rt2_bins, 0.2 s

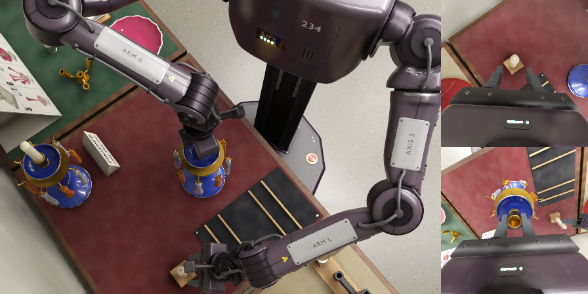R 322 -104 278, 0 1 -100, 66 75 0, 27. L 578 1 127, 20 -46 -86, -91 -40 0, 50. Base. Camera 656 92 1387, -30 -13 -95, -44 90 2

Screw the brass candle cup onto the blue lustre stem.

0 128 128 124 128 128 128 255 128 128 128 128 128 128 138 128 128 128
